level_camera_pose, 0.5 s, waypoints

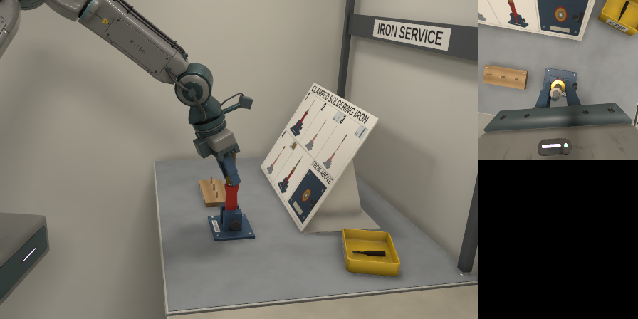R -6 376 949, 35 92 17, 43 1 -90, 26. Camera 504, 1 33 94, 100 -3 0
R499594487535592517543501410026

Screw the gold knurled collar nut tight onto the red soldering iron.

R499594487536592514535501407037
